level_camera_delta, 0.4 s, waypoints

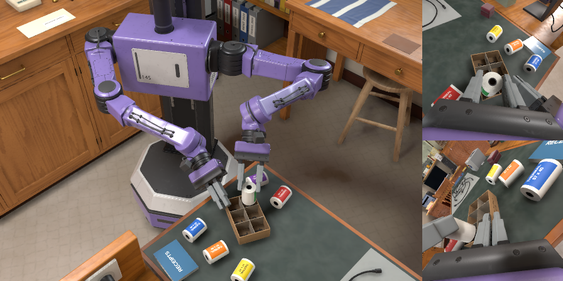R 3 1046 767, 46 37 -81, -82 53 -23, 7. L 73 991 782, -12 64 -76, -99 0 15, 39. Camera 1087, -2 72 70, 100 3 0

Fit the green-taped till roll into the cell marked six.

R500502500500500500501 L500512500500500500492
